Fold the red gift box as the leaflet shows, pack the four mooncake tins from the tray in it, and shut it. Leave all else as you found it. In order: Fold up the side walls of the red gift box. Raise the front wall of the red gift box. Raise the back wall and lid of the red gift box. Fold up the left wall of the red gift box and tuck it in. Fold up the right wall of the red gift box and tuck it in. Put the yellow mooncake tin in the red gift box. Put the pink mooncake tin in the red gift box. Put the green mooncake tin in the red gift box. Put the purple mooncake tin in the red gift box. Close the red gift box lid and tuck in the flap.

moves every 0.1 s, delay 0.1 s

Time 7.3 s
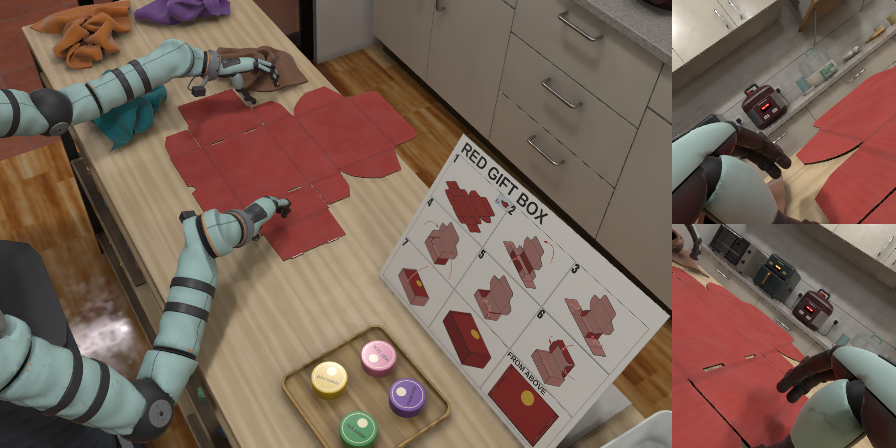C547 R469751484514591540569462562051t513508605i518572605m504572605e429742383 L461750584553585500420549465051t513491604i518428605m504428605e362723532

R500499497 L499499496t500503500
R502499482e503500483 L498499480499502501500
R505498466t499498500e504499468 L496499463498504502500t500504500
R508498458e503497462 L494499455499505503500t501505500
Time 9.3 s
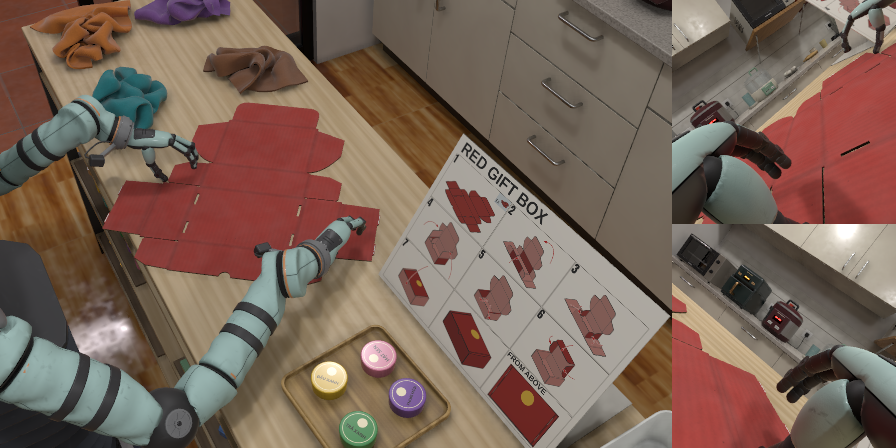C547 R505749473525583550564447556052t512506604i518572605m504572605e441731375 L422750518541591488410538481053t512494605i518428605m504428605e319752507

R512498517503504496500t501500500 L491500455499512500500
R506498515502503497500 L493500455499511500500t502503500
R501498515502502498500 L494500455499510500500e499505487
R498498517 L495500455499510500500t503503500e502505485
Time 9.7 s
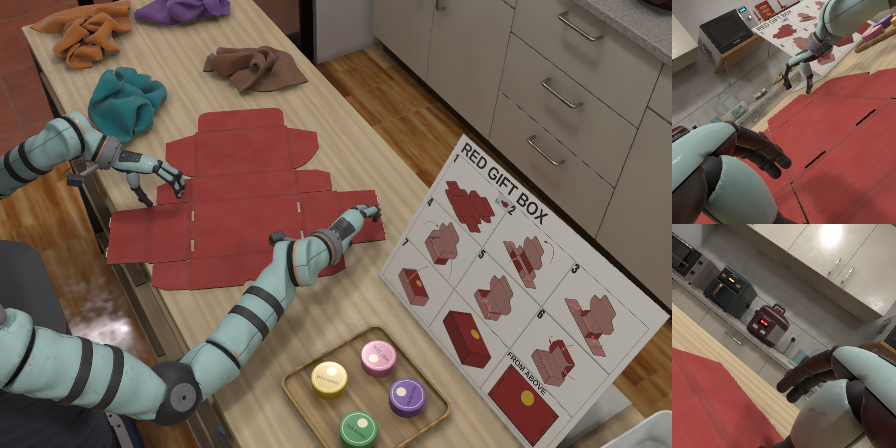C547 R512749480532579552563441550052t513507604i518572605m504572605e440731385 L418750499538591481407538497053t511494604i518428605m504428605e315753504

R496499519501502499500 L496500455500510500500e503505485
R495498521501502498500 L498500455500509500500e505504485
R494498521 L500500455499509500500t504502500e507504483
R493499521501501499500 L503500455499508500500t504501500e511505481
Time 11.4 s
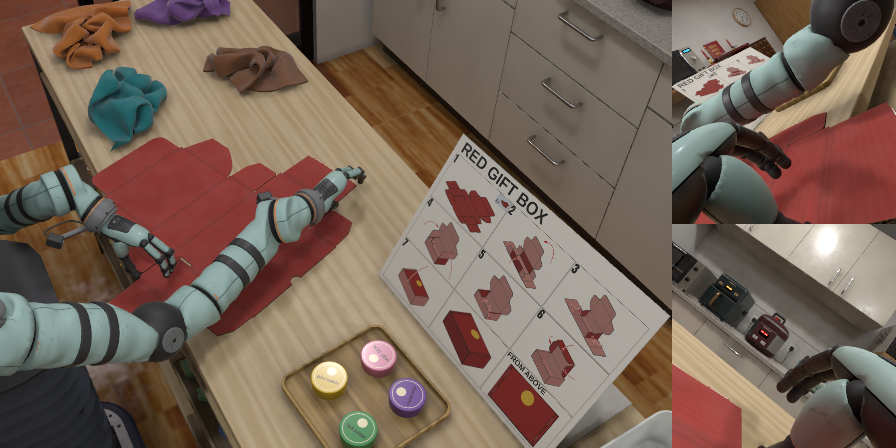C547 R505749504537576553563438546052t513506604i518572605m504572605e432730410 L420751456531591472409538520053t514494604i518428605m504428605e325756494

Lt498499500
hold
R499496500 L500496500
R499490499 L499490500
R491487491499501500500 L505487506500496499500e510499505
R478488477498500501500t500501500 L517488516500488498500t501500500e515497511
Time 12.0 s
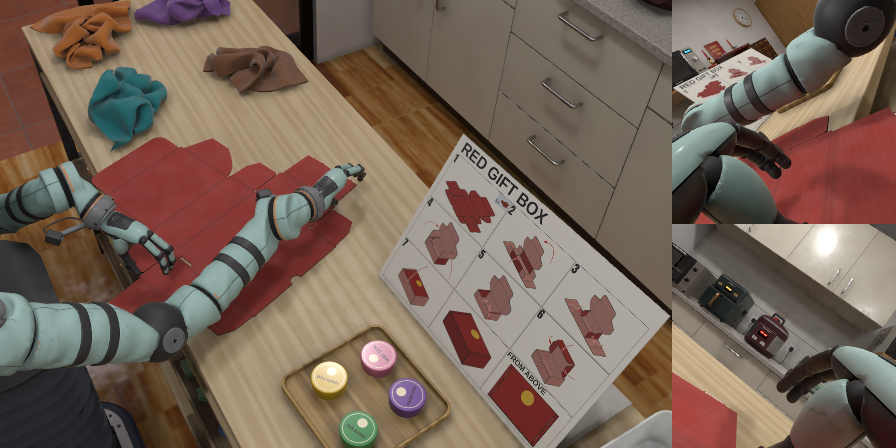C547 R505746504537577553563438546053t513506604i518572605m504572605e432730410 L420748456532591472409538519052t512493604i518428605m504428605e326756494

R468490466498500503500e494525460 L525491524500483497500e518496514
R463492462498500504500e495522456 L527492527500482496500e517496508
R462494462498500504500e489521462 L529493530500481496500e519496508
R461494463497499504500 L530493533501481496500e520495507
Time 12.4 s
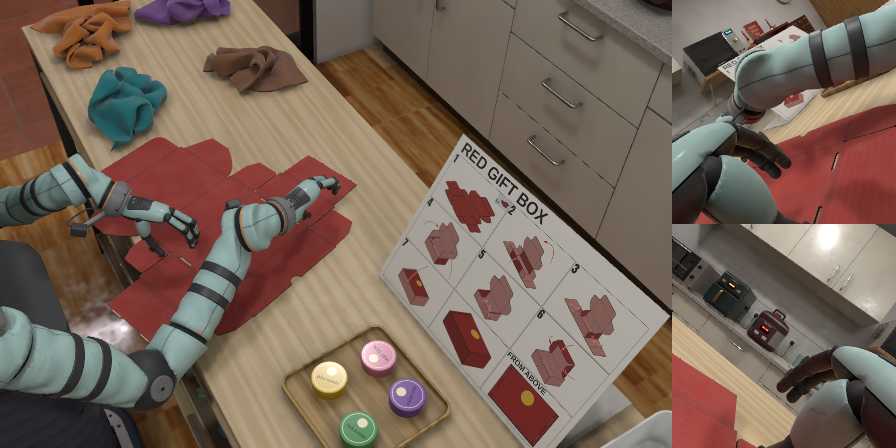C547 R491743489534580550566442548052t513506604i518572605m504572605e428740395 L432745467541589480409541496052t513493604i518428605m504428605e333755498

R461495464497499504500 L531493537501481496500e522493511
R461496465497499503500 L532493539501482496500e522492509
R459497467497499504500 L533493540502484495500e522493505
R456498470497498504500 L532494540502487495500e521492506
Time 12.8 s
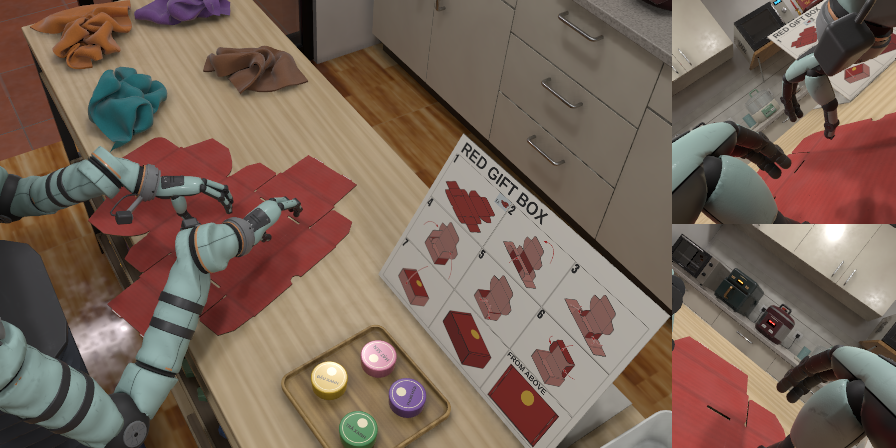C547 R473741474529583547568447550052t513506604i518572605m504572605e419748381 L446742484550587493416546473052t513493604i518428605m504428605e342752502

R453500476496494504500 L535496538502491495500e523489510
R451501484496489504500 L541497532503495495500e527485513
R449502490497485503500 L547498523503498495500e532482511
R449502494497483503500 L550499515503500495500e536476512
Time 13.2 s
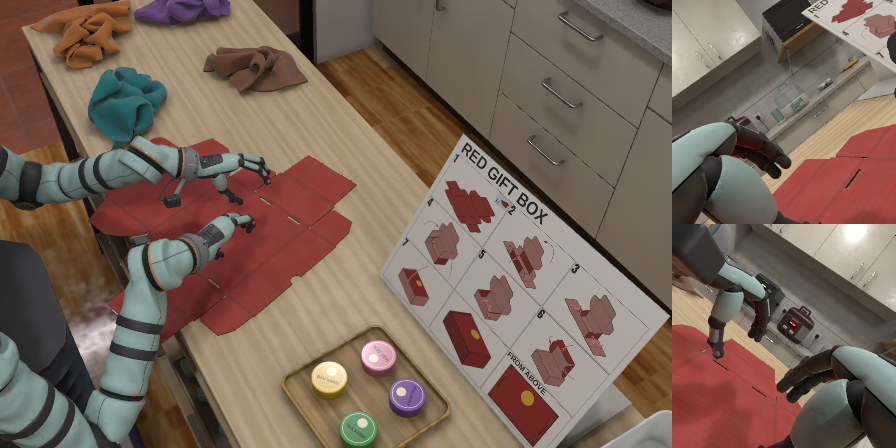C547 R452742465520587546565453560052t513506604i518572605m504572605e410753372 L464741499556583502422553465052t513493604i518428605m504428605e353747506

R450502496497482503500 L552499509502500495500e538471512
R451502498497482503500 L552499506502500495500e541467508
R452502500496481503500 L553500503502500496500e543466497
R453502501497481503500 L553500502502500496500e545465484
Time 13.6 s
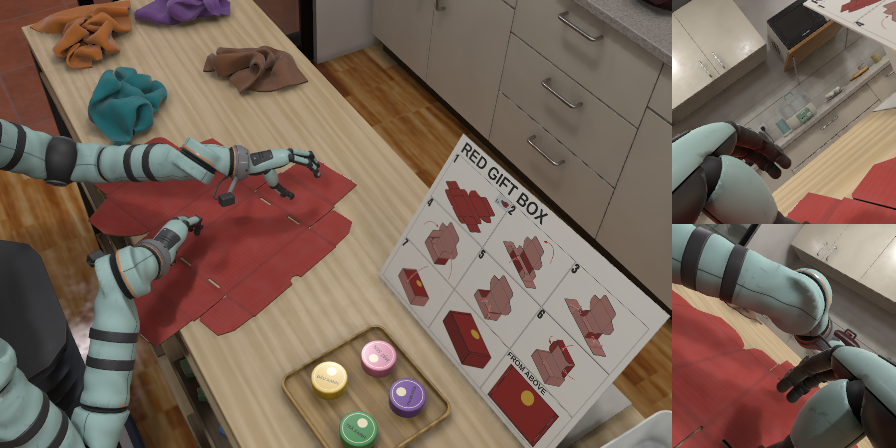C547 R431743464505589545548458577052t513506604i518572605m504572605e408753365 L488742502561579504426559467052t513493604i518428605m504428605e370735510

R458504501497483502500 L547501500502500496500
R464505502498485501500 L535502498501500497500
R475510502499489501500 L520508498501500498500
R489517501499495501500 L506516499
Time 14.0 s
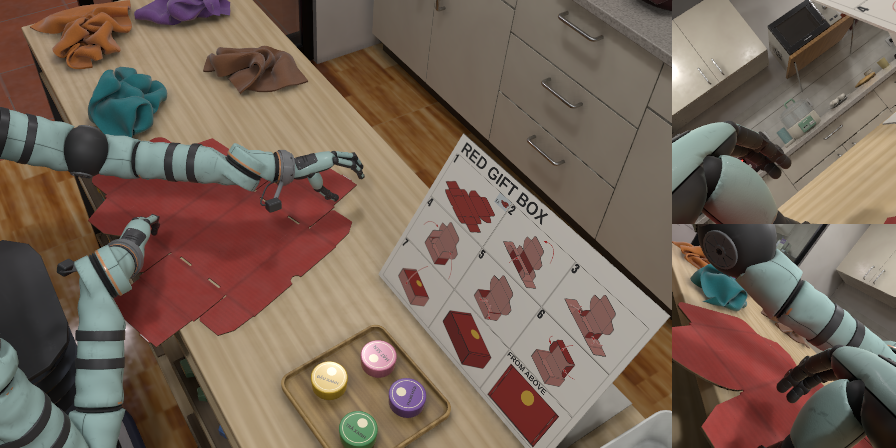C547 R414745465493591542530462588052t513506604i518572605m504572605e409752364 L507743502565576506429563468052t513493604i518428605m504428605e387721501

R497515500 L499515499
R499507500 L497507500
hold
hold
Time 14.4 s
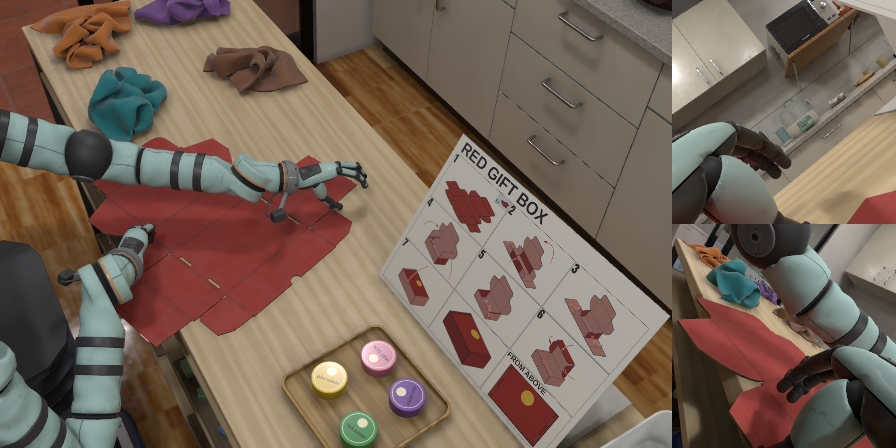C547 R413751465491591541528463589052t513506604i518572605m504572605e408752361 L508749502565576506429563468052t513493604i518428605m504428605e390719496

hold
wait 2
R499499501 L497497499
hold
hold
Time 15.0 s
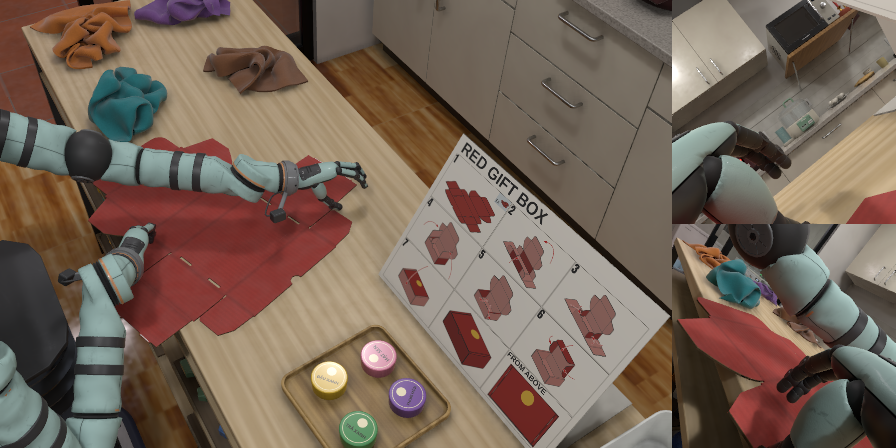C547 R413751466491591541528463589052t513506604i518572605m504572605e408752361 L507749502565576506429563468052t513493604i518428605m504428605e389719496

hold
R512498486500501500500 L489498516
R525498472500503500500 L479498532
R532498470500505500500 L476498537
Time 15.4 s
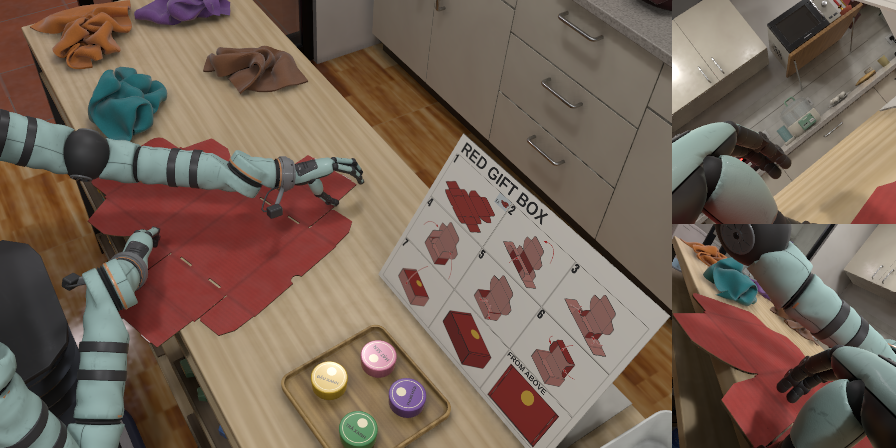C547 R417751461492591541529463588052t513507604i518572605m504572605e409751358 L505749506565576506429563468051t513492604i518428605m504428605e387721499

R535499473500507500500 L477499538t499502500e479505534
R539499480500509499500 L478499538
R541499486500511499500 L478499538
R543499491500512500500t499500500 L478500538
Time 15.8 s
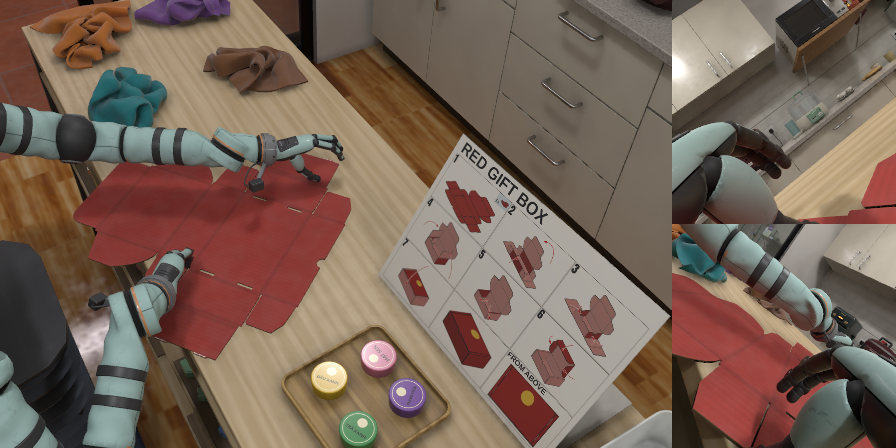C547 R433750451497591542539462584052t514507604i518572605m504572605e413745345 L495748523565576506429563468051t513492604i518428605m504428605e378724514

R544499494500513500500e504500504 L476500536t499503500
R542499496499513499500 L474500531499501501500
R540499496499513499500t498500500 L473500525499502502500t498504500
R539499497500513499500 L470500519499503503500t498505500
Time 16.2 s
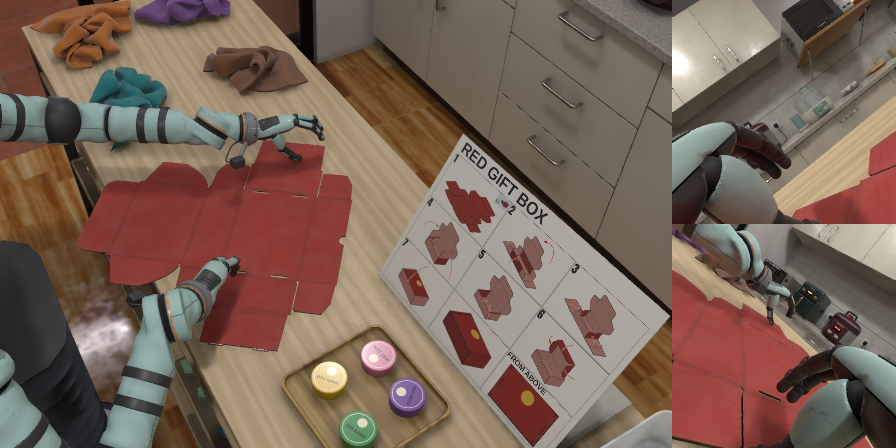C547 R452750447504591541554463576052t514507605i518572605m504572605e415743345 L485748537564577505428562468051t514491604i518428605m504428605e368724526

R539499497500513499500 L468500514498503504500
R539499499500512499500t498499500 L466500508498504504500t498506500
R537499500500511499500 L468501503498505504500e473484524
R522499500 L480501501498503503500t499506500
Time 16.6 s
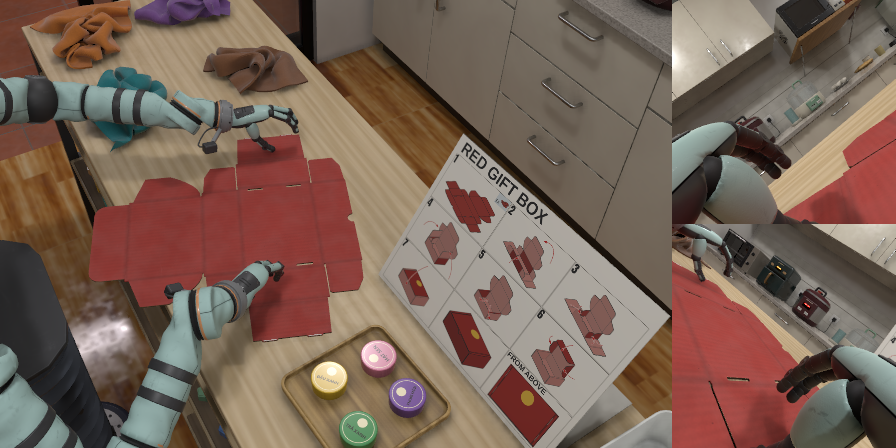C547 R470750446511591540567463565052t513507605i518572605m504572605e419744350 L471749543560580500424558471051t512491605i518428605m504428605e356720538

R507499500t498500500 L492501500499501502500t499507500
hold
L500500499t499509499
R499498500 L500499500
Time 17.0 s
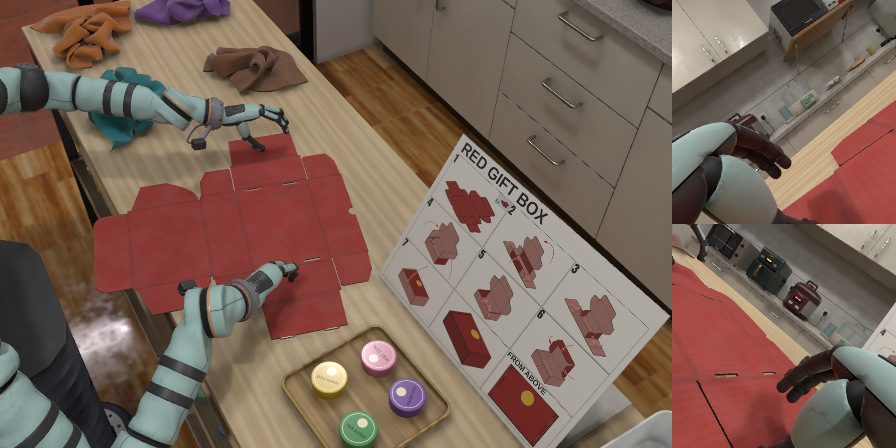C547 R474750446513591540569463562052t513506605i518572605m504572605e420744352 L468749543558581498422555472050t513490605i518428605m504428605e351717542

R499493500 L500494500t499510499
R502488500 L501490499
R517489504501497499500t501500500 L508490499501499498500t499504500
R534493509502493498500 L517492499501498497500t500497500
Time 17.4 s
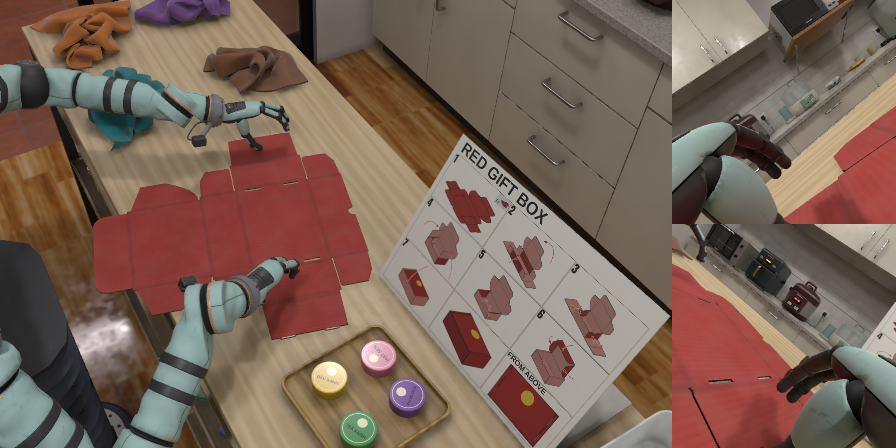C547 R475748447513591540568463563052t511506605i518572605m504572605e422743352 L469747543558581499422556472058t512499604i518428605m504428605e351715543

R545495512503491498500 L527493499502497496500t501494500
R549495513503491498500 L535492500502496495500
R550494513503491497500e531475519 L536493500502495495500
R547494512504491497500e527477525 L532494499503495495500
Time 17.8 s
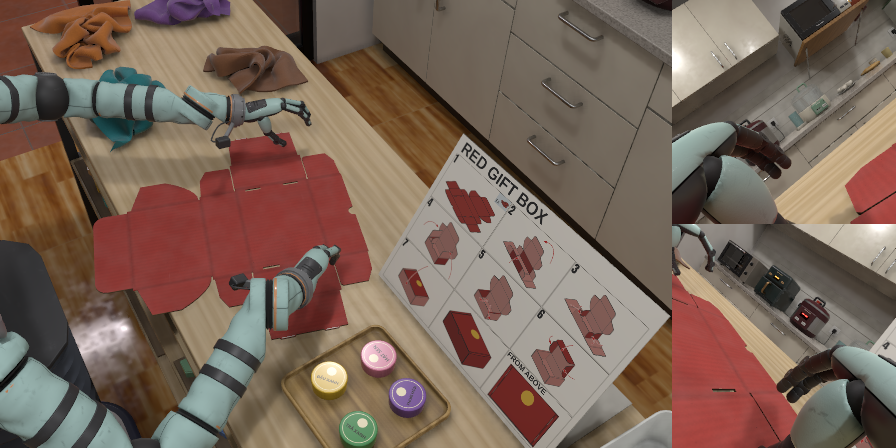C547 R495746452510589544558459570052t513506605i518572605m504572605e435733356 L482744543563578503427561469054t512494604i518428605m504428605e362717536

R537495510503493498500e520483524 L519499498502497496500
R525498507502496498500e513490521 L506505498501498498500
R511508504501498498500 L499510498t500500501
R501515502 L498513499
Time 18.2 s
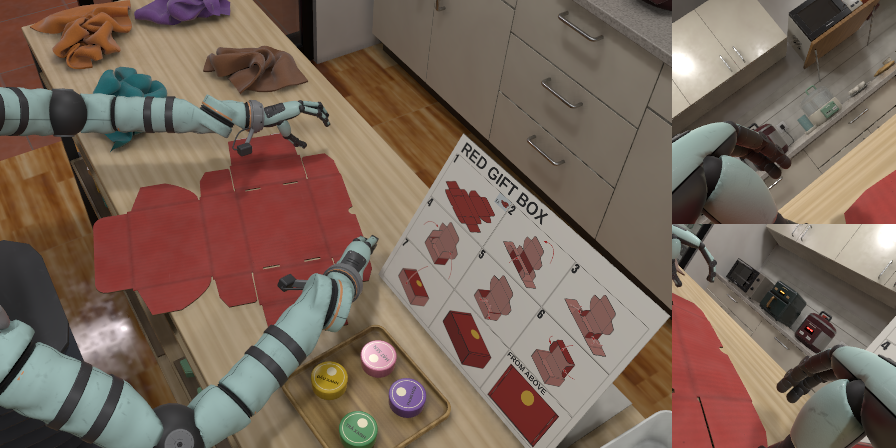C547 R510746456508587548550454574052t513506605i518572605m504572605e444726365 L490746543566575507430564468053t513494604i518428605m504428605e371720527

R498511500 L498508499
R499503499
hold
hold
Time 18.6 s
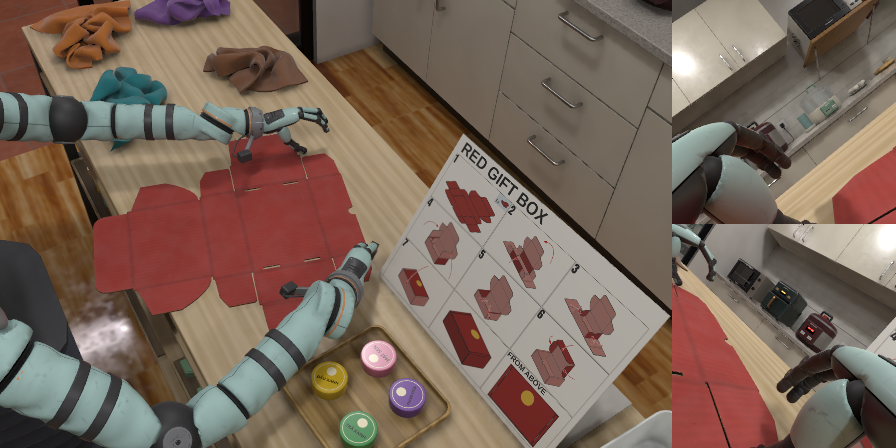C547 R510750456509587549550454574052t513507605i518572605m504572605e444727366 L489749542566575507431564468051t512492605i518428605m504428605e371722525

R498500505501500500500 L488499500499501501500
R497499509502500499500t499499500 L477499499499503503500
R496499512502500498500 L472500499498504503500t500502499
R496499512502500498500 L471500499498504504500
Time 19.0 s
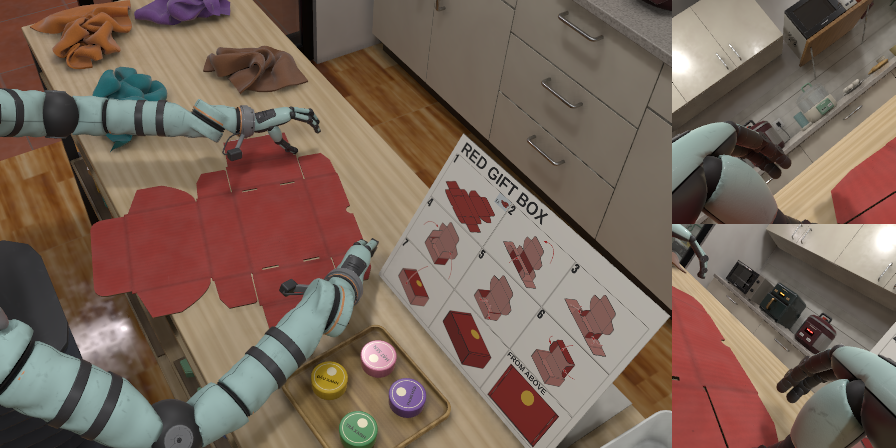C547 R510750458509586550549453573051t512507604i518572605m504572605e444728367 L483749542564577505428562469052t513492605i518428605m504428605e366722529

R496499511503500499500t500498500 L472500498498504504500
R497499511503501499500t501498500 L472500498498504504500
R497499511503501498500 L472500498498504505500t500503500
R496499510 L474501497498504505500
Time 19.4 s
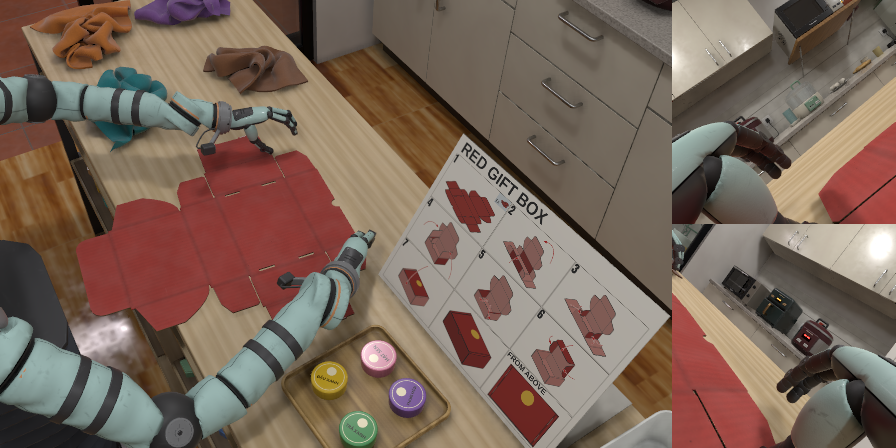C547 R509750463511584553549449571052t512507604i518572605m504572605e443729371 L471749542560580500423557471051t513492604i518428605m504428605e355720538

R497500507t502498500 L484501498498503503500
Lt500505500
R499500501
hold
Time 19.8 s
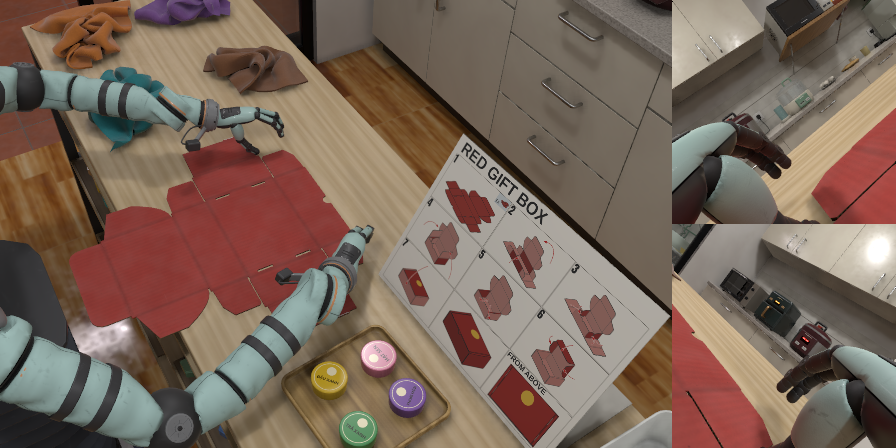C547 R508750465512584553549448570052t512506604i518572605m504572605e443729373 L465750541557582497420554473050t513491604i518428605m504428605e349717543

Rt502499500 Lt499506500 B499500500
Lt499507501 B490501500
Rt503499500 B476503500
R494498499501500499500t504496501 Lt499510500 B462505499
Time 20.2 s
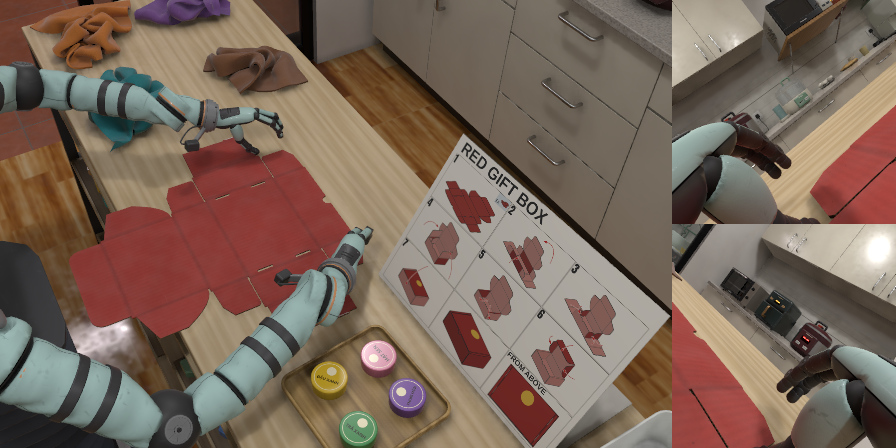C547 R507750464512584553549448570048t511511604i518572605m504572605e441729372 L464750540556583496420553473047t513487604i518428605m504428605e348716542

Rt505492501 L493498497t500514500 B455506499
Rt504491501 Lt501514499 B456506499
Lt501510499 B466504500
Rt500497500 B482502500
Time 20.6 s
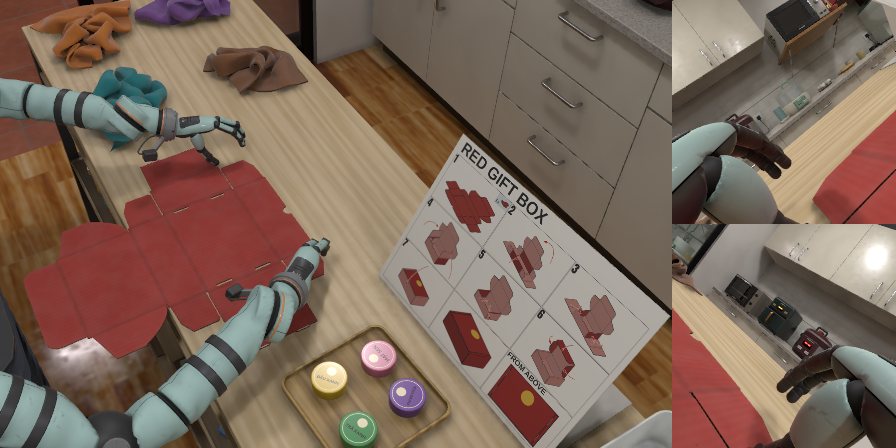C547 R487749456513583554548447570053t515505605i518572605m504572605e424730364 L444749532557582497420554473056t512497605i518428605m504428605e331716536

Rt499501499
Rt498502499 Lt500502500
R503504501 Lt500499500
Rt495500500 Lt499498500
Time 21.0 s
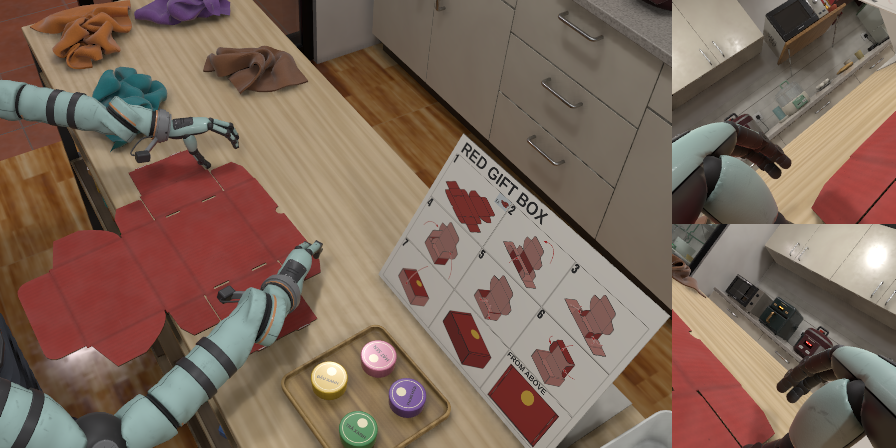C547 R486749456512583554549448570051t517508604i518572605m504572605e420729363 L443749531556583496420553473059t514500604i518428605m504428605e327715534

Rt494498500 Lt499497500
Rt494497500 Lt499498500
Rt494497500 L501502500t499498500
Rt494496500 Lt498498500
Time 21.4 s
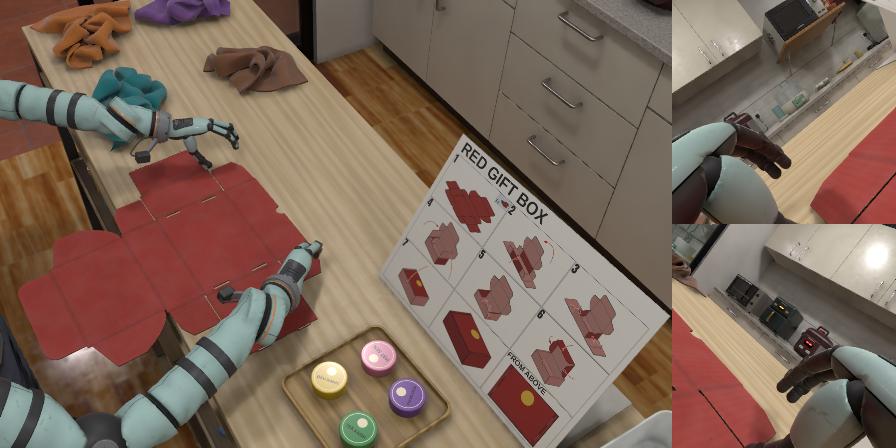C547 R486749456512583554549448570050t515509604i518572605m504572605e420729363 L443749531556583496420553473055t514496604i518428605m504428605e327715534

hold
R500499500500500500500t494495500 L500499500500500500500t498499501
R500493499 L500496500
R500486498t495495500 L499492500
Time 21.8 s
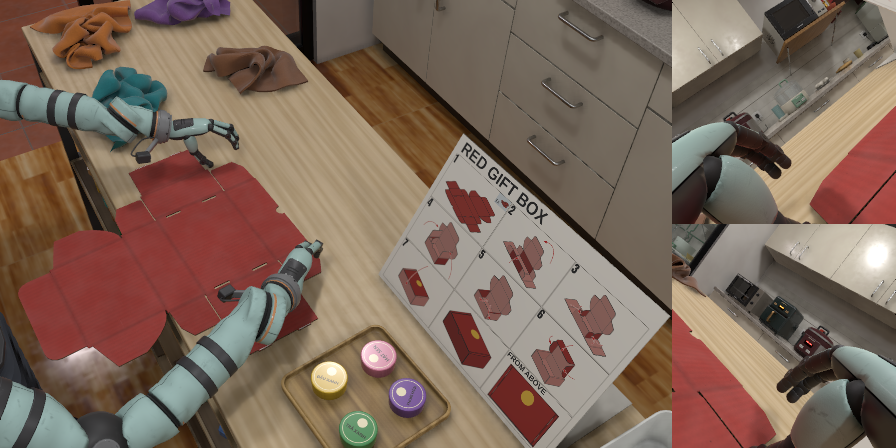C547 R486749456512584554549448570051t511507604i518572605m504572605e420729363 L443749532556583496419553473053t513493605i518428605m504428605e327716534

R493485496499499500500t500499500 L498489500
R482490494497496500500t503501500 L497488500
R469495491495494501500t504502500 L498489499t501500499
R458497489493491502500t503502500 L499492499t501501499i500499500m500499500
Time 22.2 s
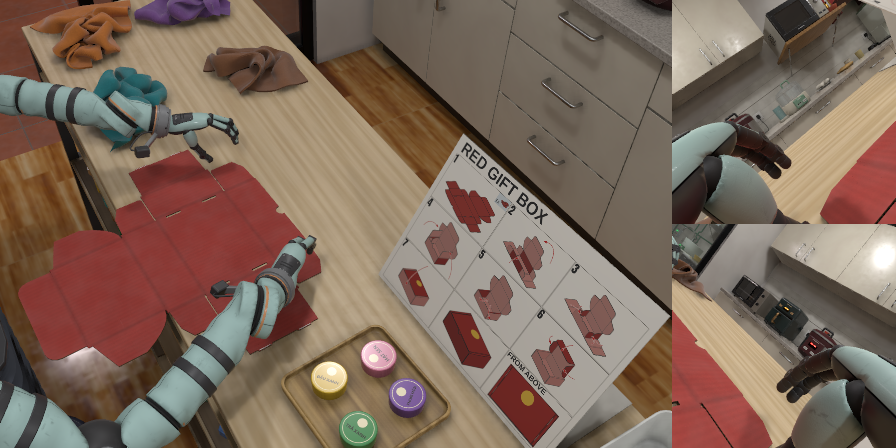C547 R482745454510585551547450573054t510505604i518572605m504572605e421728360 L443746532556583496420553473053t512494605i518428605m504428605e327714535

R453498488492490502500 L500494497500500501500
R451499488491489501500 L502495495500499502500t500501500
R450500488491489501500 L505496490501497504500t500503500i500496500m500497500
R450499489491489501500 L508496485501496507500t500500501i500499500m500499500
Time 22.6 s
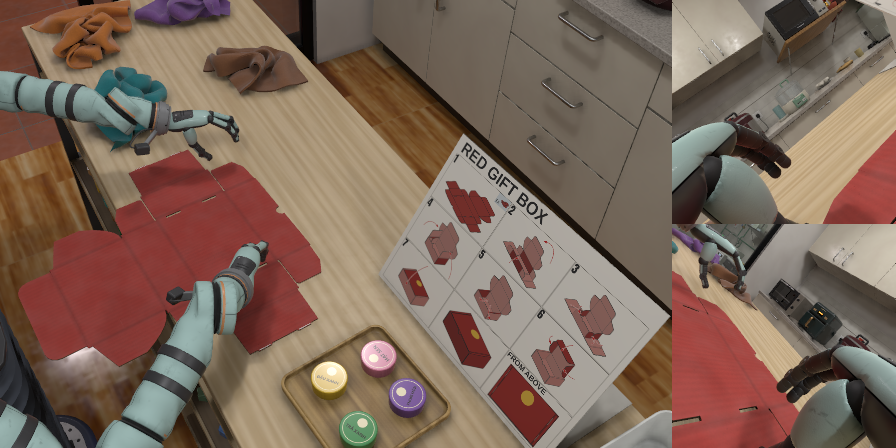C547 R461745450503591541536461585053t512506604i518572605m504572605e419728349 L444744531554584497419551472055t513495604i518428605m504427605e328712536

R450499489490488501500 L509497481501496509500t500505500i500494500m500495500
R450500489490488500500e500495490 L510497480501496509500t500501500i500499500m500499500
R450500489491488500500e499497492 L510498479501496509500t500506500i500494500m500494500
R450500489491488499500 L510499479501496509500t500501500i500499500m500499500
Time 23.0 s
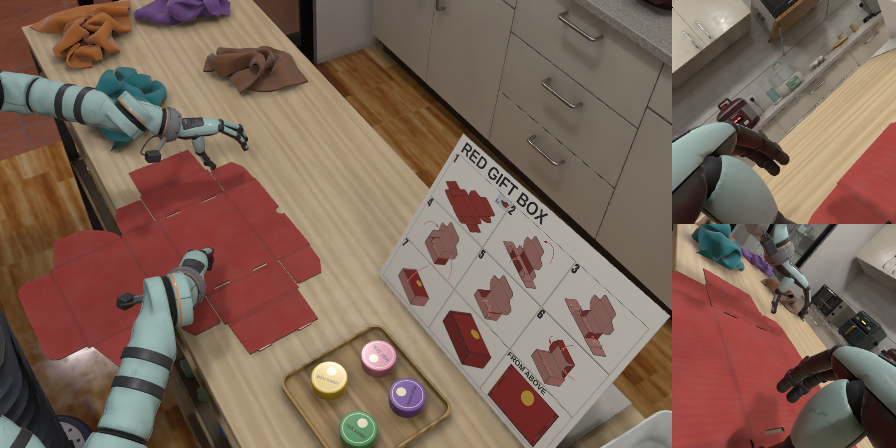C547 R439745445497596528521473594053t512506604i518572605m504572605e418726342 L448743523543590501415541468061t512498605i518423605m504424605e335711533

R449499489491489499500 L510499480501496509500t500506500i500494500m500494500
R450499489491489499500 L510498480501496509500t500502500i500498500m500499500
R449500490491488498500 L509498479501496509500t500507500i500494500m500493500
R449500490491488497500 L509499479501496509500t500504500m500498500e526492484
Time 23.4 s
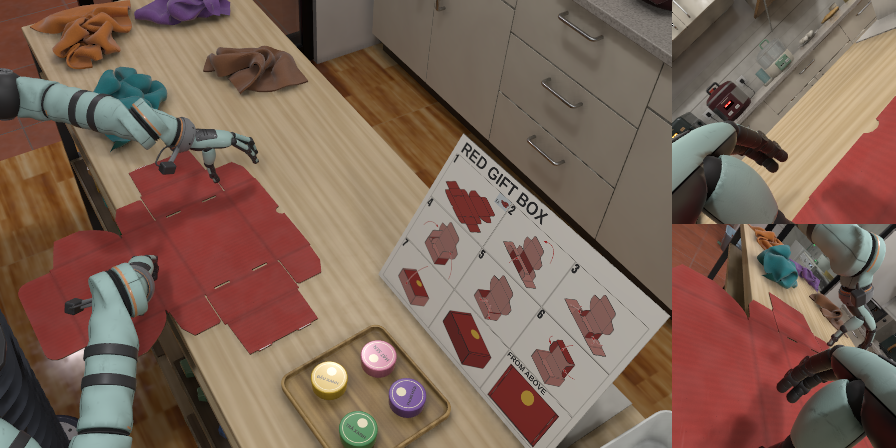C547 R420746441496599516507484598053t512506604i518572605m504572605e419723340 L452744515532595504412531464070t512502605i518419605m503419605e346709527

R449500490491488497500 L509499480501496509500t500506499i500496500m500493500
R450500490491488497500e506501518 L509498481501497509500t500505499i500495499m500494500
R464499493494491498500 L506498486500498506500
L502498494
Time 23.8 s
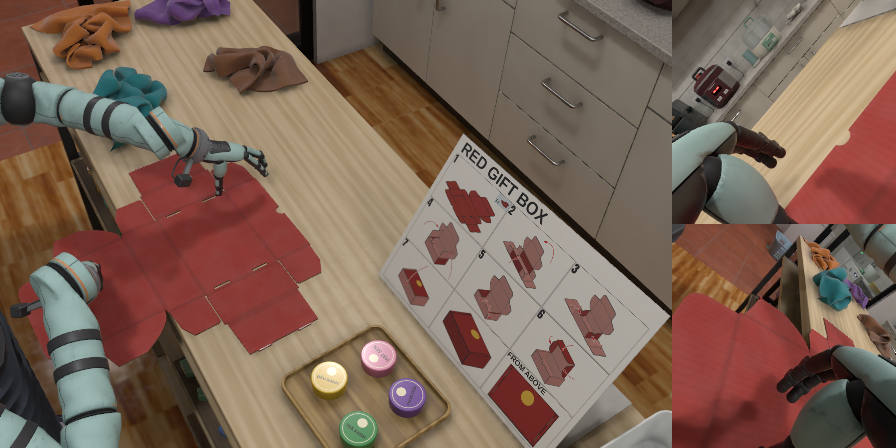C547 R397747436500600502488498599053t512506604i518572605m504572605e421723344 L456744505517598507411518459081t512509604i518412605m503412606e356706520

hold
R498499500
hold
hold
Lt502499500i500499500
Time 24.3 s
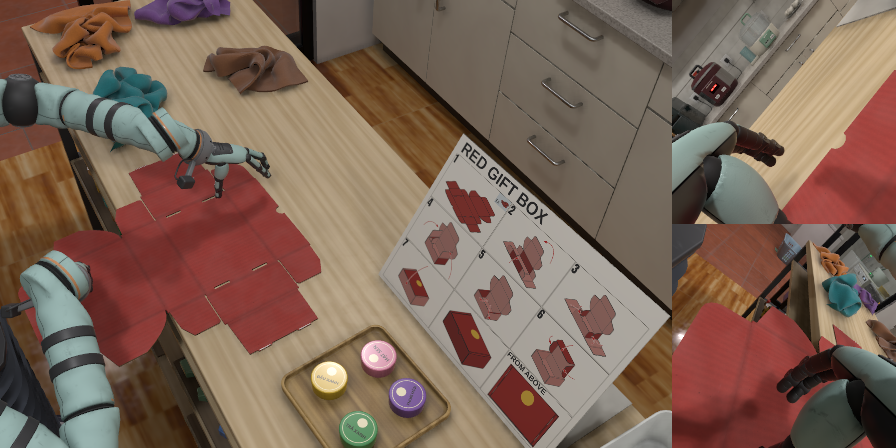C547 R395747435500600501486499599053t512506604i518572605m504572605e421723346 L456744505516598507411517459081t512511603i518411604m503411606e358706518

Lt518491502i501494497m500495499
Lt543464496i502486493m500485497
Lt550439481i504474483m500475493
Lt531422465i504474481m500471486
Lt499431462m500478487
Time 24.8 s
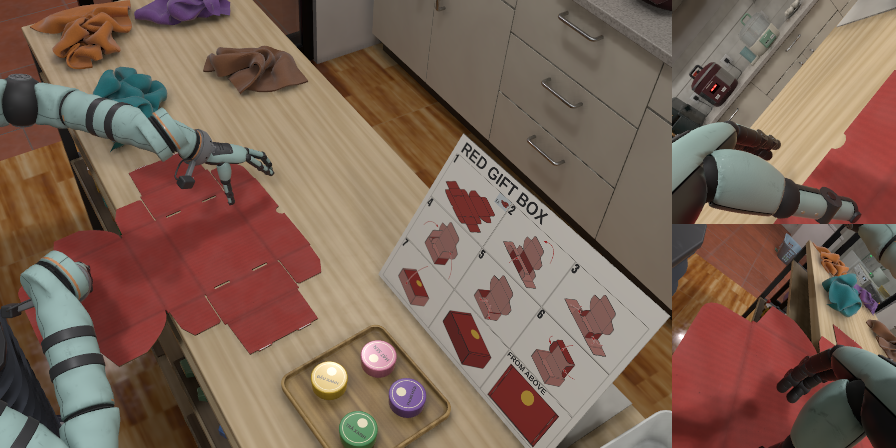C547 R395747435500600500486499599053t512506604i518572605m504572605e421723346 L456744505516598507411517459074t551484601i520399598m503397603e358706518

Li501493493m500488491
Lt482478488i500497496m500492493
Lt491493496i499508505m500501500
Lt498499500i498527510m501519509
